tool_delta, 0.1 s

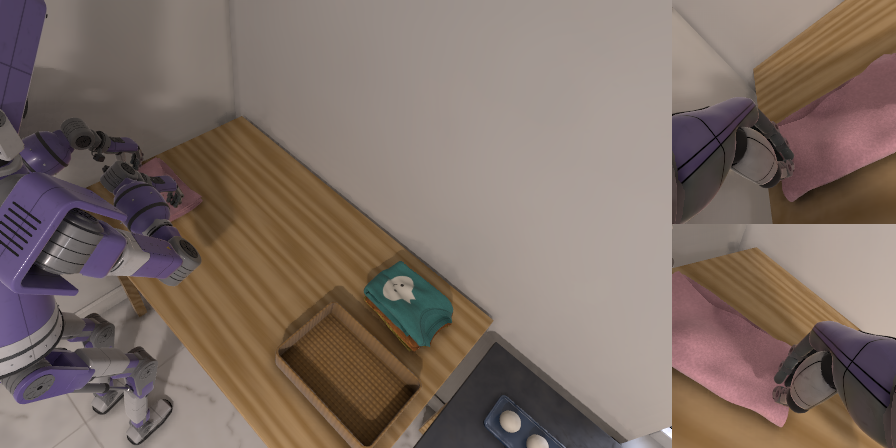R -392 1057 885, 2 100 2, 69 -3 72, 4, tips 16 39 123, 21 57 124, 4 60 125, -13 60 122. L -530 1056 1019, 3 100 2, -66 3 -75, 0, tips 16 -43 122, 21 -55 124, 4 -58 125, -12 -60 122. Base. Camera 1888, 10 77 63, 99 -13 0

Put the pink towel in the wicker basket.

R500500500500500500507t499494501i500504501m500501500r500501500 L500500500500500500512t499510503i500494501m500497501r500499500 B500500500
